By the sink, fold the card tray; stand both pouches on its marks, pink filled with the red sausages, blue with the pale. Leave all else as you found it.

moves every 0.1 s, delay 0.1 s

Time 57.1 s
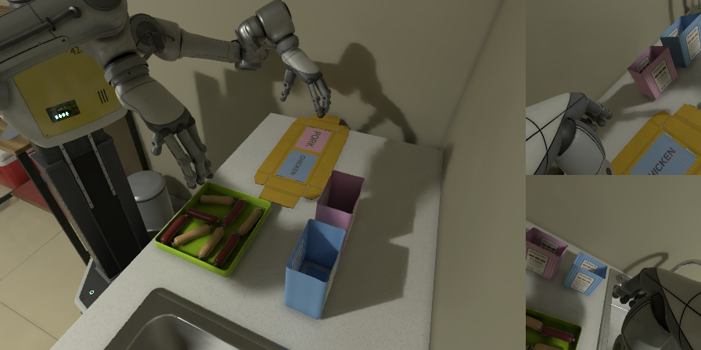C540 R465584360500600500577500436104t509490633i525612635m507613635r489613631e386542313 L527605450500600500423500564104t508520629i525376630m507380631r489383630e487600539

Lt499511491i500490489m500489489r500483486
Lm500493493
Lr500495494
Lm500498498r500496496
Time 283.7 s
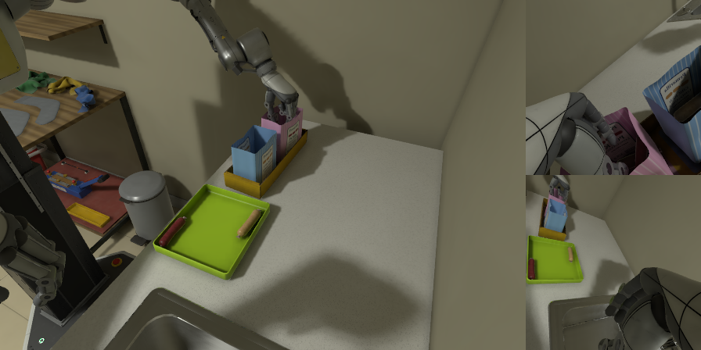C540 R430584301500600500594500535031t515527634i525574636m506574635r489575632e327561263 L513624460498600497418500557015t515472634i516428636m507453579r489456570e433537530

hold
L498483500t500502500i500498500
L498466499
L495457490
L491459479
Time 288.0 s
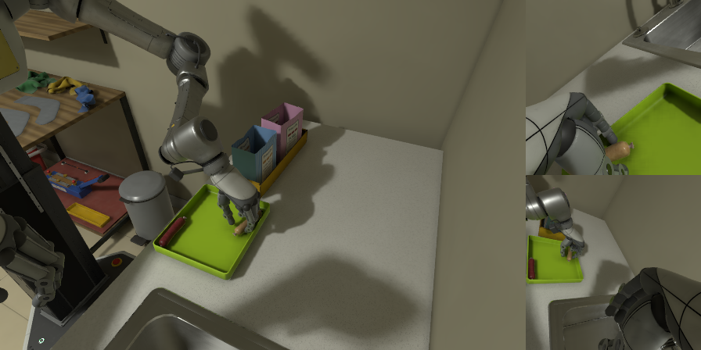C540 R430584300500600500594500535031t515527634i525574636m506574635r489575632e327561263 L486646377499600498413500550017t515473634i517426636m506453580r489456571e447579478

L499502501
L499500501
Lt501497500i500502500
Lt501494500i500506500
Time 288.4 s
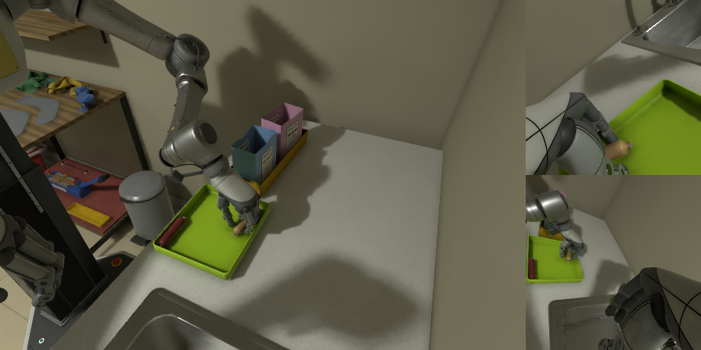C540 R430584300500600500594500535031t515527634i525574636m506574635r489575632e327561263 L486647377499600498413500549017t515473634i517426636m506453580r489456571e446580477

Lt501494500
Lt501495500i500506500
Lt500497499i500504499m500500499r500500499
Li500504499m500500498r500500498
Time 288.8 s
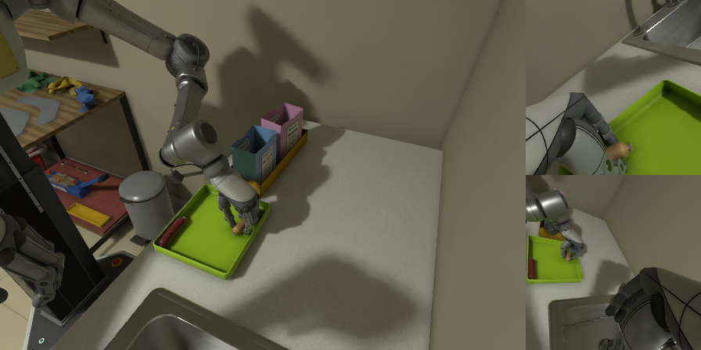C540 R430584300500600500594500535031t515527634i525574636m506574635r489575632e327561263 L486647377499600498413500549009t516467634i516430636m506453580r489456571e446580477

Lt500497499i500504499m500500498
Lm500500498r500500498
hold
hold
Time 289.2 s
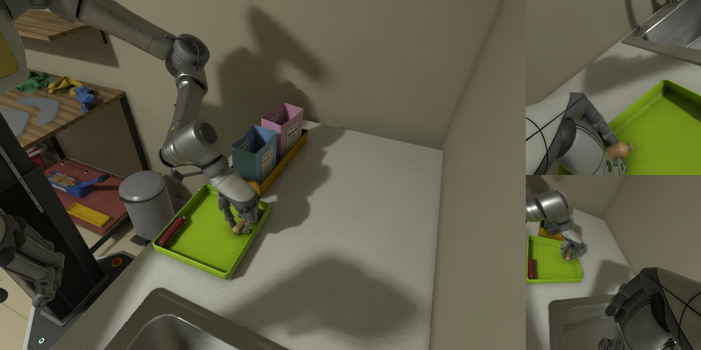C540 R430584300500600500594500535031t515527634i525574636m506574635r489575632e327561263 L486647377499600498413500549008t516466634i516431636m507453578r489456569e446580477

L499486501m500500499
L499471502
L500460503e512479505
L501457506e513475507
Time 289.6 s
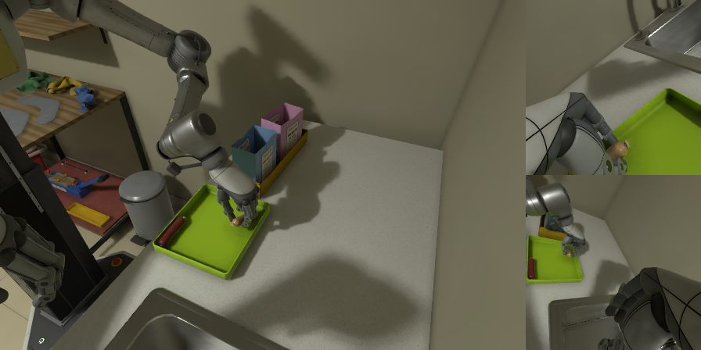C540 R430584300500600500594500535031t515527634i525574636m506574635r489575632e327561263 L486640378499600498413500549008t516466634i516432636m507453577r489456568e447578479

L503453513e513472512
L503451519e511470517
L504450523
L505450524
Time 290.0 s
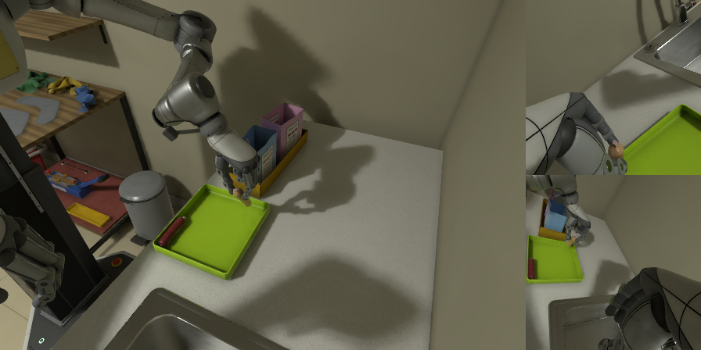C540 R430584300500600500594500535031t515527634i525574636m506574635r489575632e327561263 L487620383499600498413500549008t516466634i516432636m507453577r489456568e452567485

L505452526
L505453529
L506461536e497466532
L508471544e491468538
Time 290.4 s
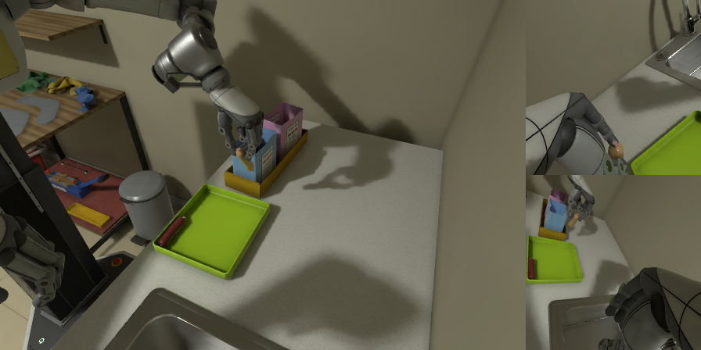C540 R430584300500600500594500535031t515527634i525574636m506574635r489575632e327561263 L489601394499600497413501550008t516466634i516432636m507453577r489456568e453554496

L510483551e485473541
L511493554e481477540
L511499554e478479539
L510499552e477480535
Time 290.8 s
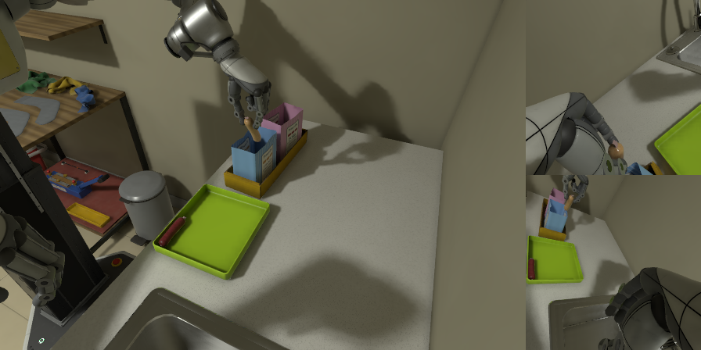C540 R430584301500600500594500535031t515527634i525574636m506574635r489575632e327561263 L494595415499600498413500550008t516466634i516432636m507453577r489456568e447541513

L508499544e480481528
L506499534e486484518
L503500519501499500500
hold
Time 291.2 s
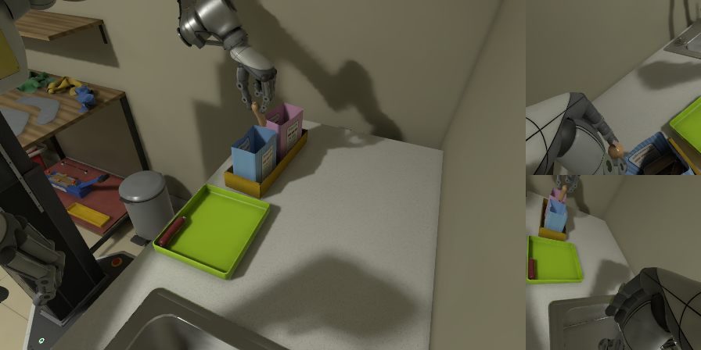C540 R430584301500600500594500535031t515527634i525574636m506574635r489575632e327561263 L497595433499600498413500549008t516466634i516432636m507453577r489456568e438533526

hold
hold
hold
hold
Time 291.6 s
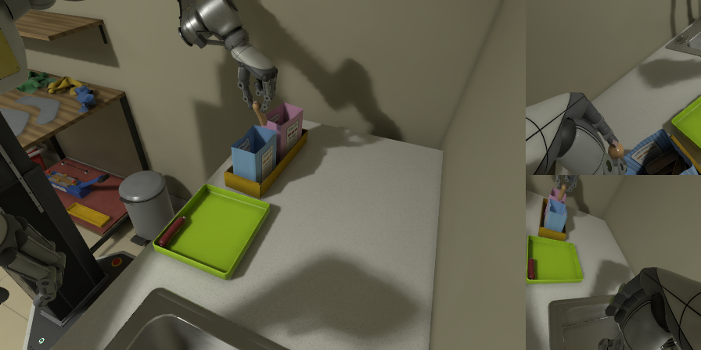C540 R430584301500600500594500535031t515527634i525574636m506574635r489575632e327561263 L497595433499600498413500549008t516466634i516432636m507453577r489456568e437532527

L498498500
L497498500
hold
hold
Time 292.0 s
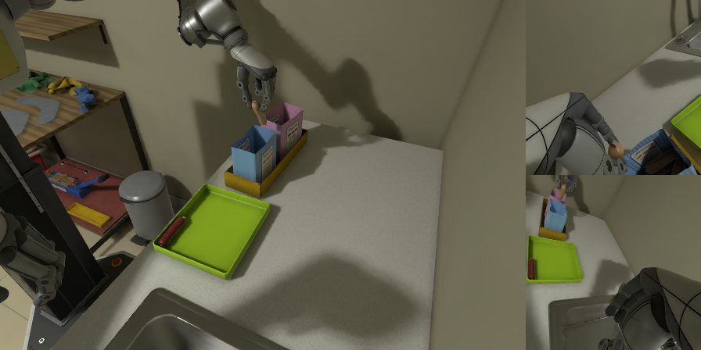C540 R430584301500600500594500535031t515527634i525574636m506574635r489575632e327561263 L497595433499600498413500549008t516466634i516432636m507453577r489456568e437532527

hold
L498512494
L496526490499501500500
L497539492
L499543497
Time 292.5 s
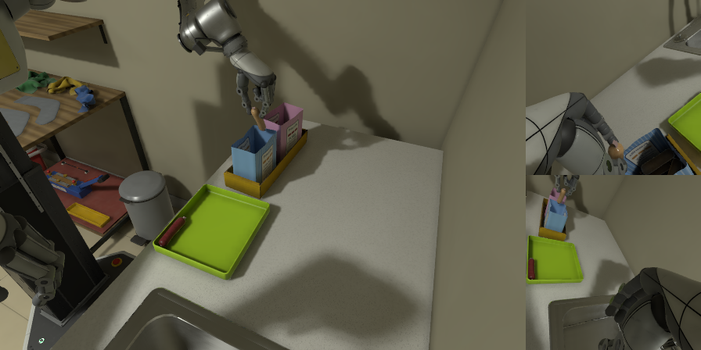C540 R430584301500600500594500535031t515527634i525574636m506574635r489575632e327561263 L496600431499600498413500549008t516466634i516432636m507453577r489456568e438537525

L498540500500500499500
L498533501
L498526500
L498520500t499498500
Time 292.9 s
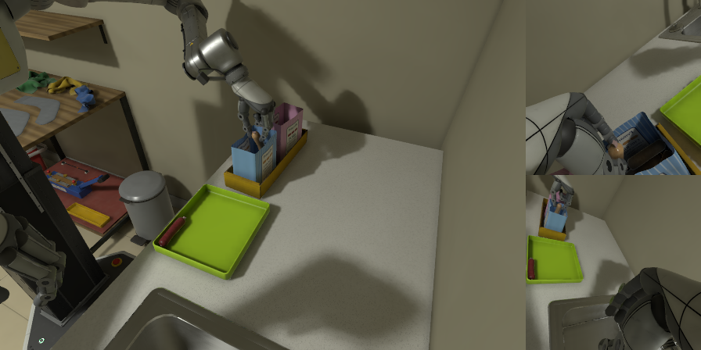C540 R430584301500600500594500535031t515527634i525574636m506574635r489575632e327561263 L496617430499600498413500550008t516466634i516432636m507453577r489456568e437548523

L499511500t500499500i500501500
L499504500t500500499i500499500
Lt500501500
Lt500501500i500499500
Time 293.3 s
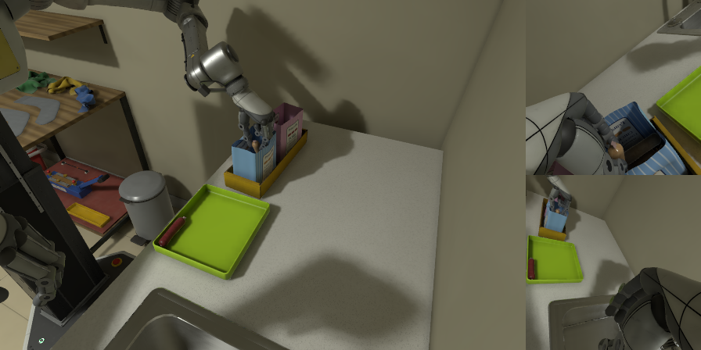C540 R430584301500600500594500535031t515527634i525574636m506574635r489575632e327561263 L496623430499600498413500550009t516467634i516431636m507453577r489456568e437553522

Lt500501500i500498500
Lt500503500i500496500m500500501r500500501
Lm500500502r500500502
Lm500500502
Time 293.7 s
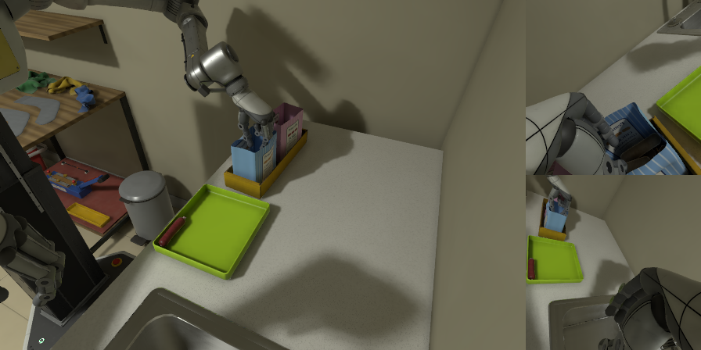C540 R430584301500600500594500535031t515527634i525574636m506574635r489575632e327561263 L496623430499600498413500550010t516468634i517430636m507453577r489456568e437553522

Lm500500502r500500502
Lt500501500
Lm500500501
hold
